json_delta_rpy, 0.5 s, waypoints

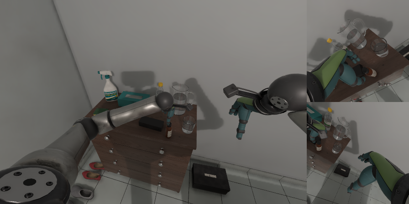R 552 0 330, 0 0 -100, 95 32 0, 96, tips 15 -12 123, 21 106 124, 4 106 125, -13 107 122, -28 104 102. L 600 280 156, 0 0 -100, -95 -32 -1, 57, tips 15 -11 124, 23 -83 125, 6 -83 125, -10 -40 66, -22 -39 60. Camera 121 50 666, 65 46 -60, 58 -82 0

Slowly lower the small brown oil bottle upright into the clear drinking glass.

{"right": {"position": {"x": 0.1, "y": 0.0, "z": 0.1}}, "left": {"position": {"x": -0.6, "y": 0.1, "z": -8.9}, "grip": 0.48, "thumb": {"thumb_x": 0.0, "thumb_y": -6.0, "thumb_z": 0.0}, "index": {"index_x": 0.0, "index_y": 5.0, "index_z": 0.0}, "middle": {"middle_x": 1.0, "middle_y": 5.0, "middle_z": 0.0}, "ring": {"ring_x": 0.4, "ring_y": -0.1, "ring_z": -0.2}, "little": {"little_x": 0.2, "little_y": -0.1, "little_z": -0.1}}}
